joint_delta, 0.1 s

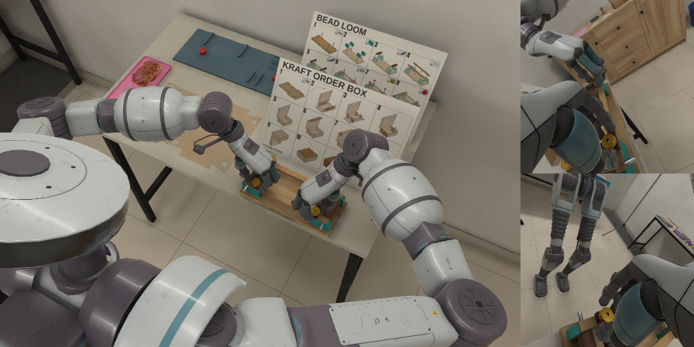R joints 75 53 -75 102 108 -82 -91, 541 -201 900, 1 1 -100, -68 73 0, 25, tips 21 35 153, 34 82 155, 8 80 154. L joints 68 40 -71 111 78 -61 -27, 550 -8 899, -1 1 -100, -3 100 1, 28, tips 22 -33 153, 33 -83 155, 9 -81 154. Torso joints 526. Base. Camera -41 -398 2068, 45 28 -85, 47 -88 -5

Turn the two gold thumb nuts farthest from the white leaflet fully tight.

R505492496492500482486501t500500500i500500500m500501500 L494504502507483510526499t500500500i500500500m500500500 B500500500
